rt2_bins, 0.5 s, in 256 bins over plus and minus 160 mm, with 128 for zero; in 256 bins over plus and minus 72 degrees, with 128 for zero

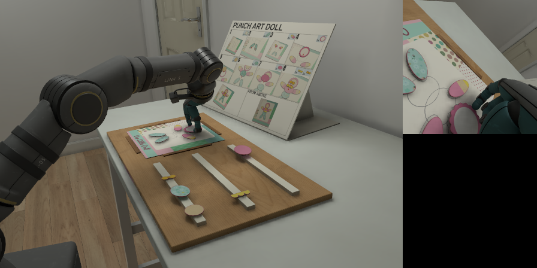R 485 380 797, 1 0 -100, -9 100 0, 27, tips 13 12 91, 14 66 91, 5 37 55. Camera 334 -497 1129, 18 91 -36, 97 -22 -7

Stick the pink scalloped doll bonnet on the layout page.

0 128 128 126 128 128 128 161 128 123 130 127 134 131 128 128 132
